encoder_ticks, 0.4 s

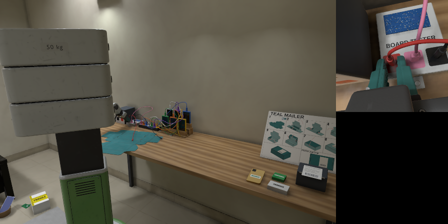R joints -15 66 88 62 -75 -36 10, 950 -340 48, 41 -58 -71, -81 -58 0, 18. Torso joints 400. Base. Camera -1078 -88 626, 92 -30 -25, -31 -95 -3
1880,2794,3050,2751,1199,1642,2162,18,400,0,0,2048

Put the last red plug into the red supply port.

1804,2886,3073,2903,1194,1474,2005,18,400,0,0,2048
